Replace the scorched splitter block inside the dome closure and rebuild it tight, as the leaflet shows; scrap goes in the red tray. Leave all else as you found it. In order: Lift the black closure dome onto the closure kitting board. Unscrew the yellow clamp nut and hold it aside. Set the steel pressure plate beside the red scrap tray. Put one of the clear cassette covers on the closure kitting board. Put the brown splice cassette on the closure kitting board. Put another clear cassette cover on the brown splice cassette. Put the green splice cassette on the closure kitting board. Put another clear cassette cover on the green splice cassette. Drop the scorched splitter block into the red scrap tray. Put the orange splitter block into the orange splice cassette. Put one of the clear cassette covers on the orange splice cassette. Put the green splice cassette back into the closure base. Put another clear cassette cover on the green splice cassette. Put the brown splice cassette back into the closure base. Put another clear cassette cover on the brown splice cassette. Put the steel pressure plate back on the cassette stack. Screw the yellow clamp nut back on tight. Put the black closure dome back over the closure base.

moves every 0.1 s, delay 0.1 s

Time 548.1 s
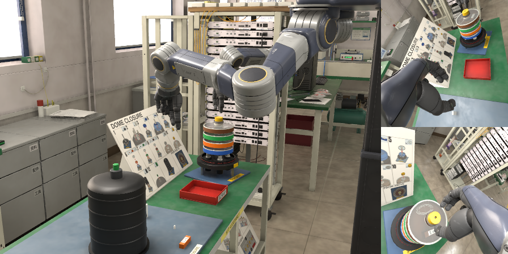C514 R530577648500600500485500599040t515519624i524574625m506575625r490540566l479539560e589532676 L493570560513599499507498400046t515484624i524423625m507423625r490460566l479461560e533531477

L521497526501517499500
L521497525501516499500
L519498523501515499500e484498517
L512499513501509499500e490497510
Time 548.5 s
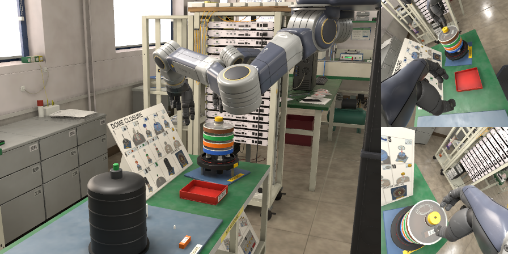C514 R530577648500600500485500599040t515519624i524574625m506575625r490540566l479539560e589532676 L502569571513599497482499402046t515484624i524423625m507423625r490460566l479461560e527531484

L504499504
hold
hold
hold
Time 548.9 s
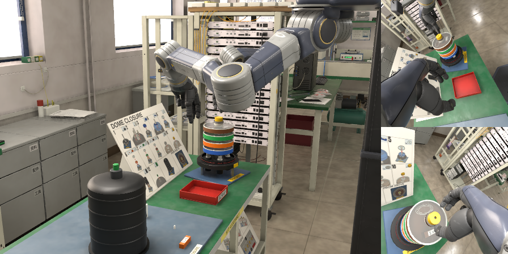C514 R530577648500600500485500599040t515519624i524574625m506575625r490540566l479539560e589532676 L503569573514599497477500403046t515484624i524423625m507423625r490460566l479461560e526531485

hold
L501500501
R502499501 L502500501
L502500501
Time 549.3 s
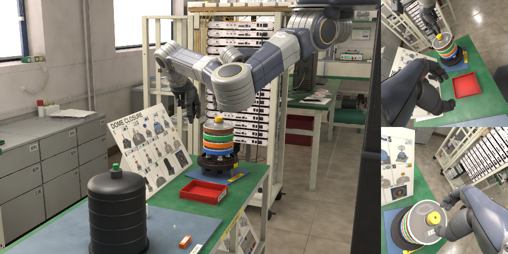C514 R530577648500600500485500599040t515519624i524574625m506575625r490540566l479539560e589532676 L503569573514599497477500403046t515484624i524423625m507423625r490460566l479461560e526531485

hold
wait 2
Lt499503501i499496501m499504498
Lt499512502i497486502m498520487
Lt500521500i495478500m499528472
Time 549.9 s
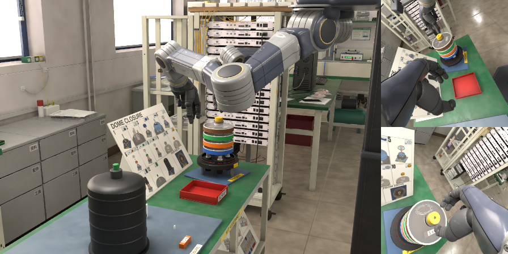C514 R530577649500600500485500599040t515519624i524574625m506575625r490540566l479539560e589532676 L503569574514599497477500403050t515489626i522416627m505431621r490460566l479461560e526531485

Lt501523498i494478497m501526459
Lt501516497i495487497m502513466
Lt500508498m501504481
Lm500500492
